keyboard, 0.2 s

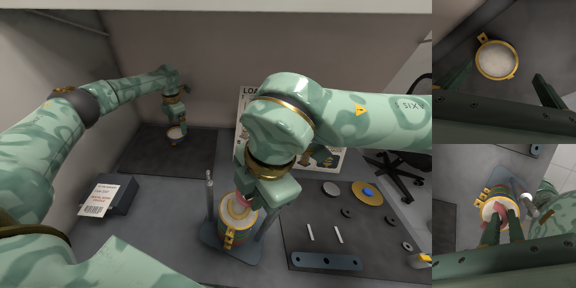R 77 317 149, 1 100 -1, 40 -1 -92, 15. L -171 447 554, -1 100 0, 63 1 -78, 108. Base. Camera 539, 0 72 70, 100 0 0

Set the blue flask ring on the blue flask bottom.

R> a11 f9 s8 x6 L> a5 f14 w8
